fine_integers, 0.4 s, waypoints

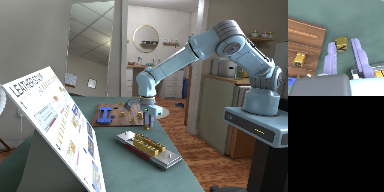R 642 -22 28, -1 0 -100, -43 90 0, 25. Base. Camera 843 709 312, -24 -95 -21, -97 24 4
64165,-2194,2751,6983,-30558,54,2479,0,0,0

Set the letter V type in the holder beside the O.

64221,-2186,2329,6979,-30564,62,0,0,4,1
